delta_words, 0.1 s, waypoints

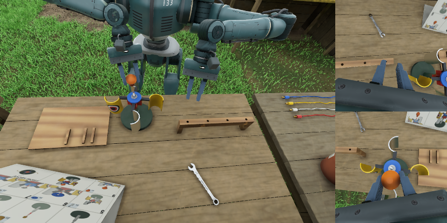R -95 440 416, 18 88 -44, -93 0 -37, 38. L 133 427 346, -9 87 -49, -98 0 18, 26. Base. Camera 1462, 8 84 54, 100 -10 0

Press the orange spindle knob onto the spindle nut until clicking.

R right 8 down 8 near 24 ccw 1 close 38 L right 0 ccw 1 B500500500
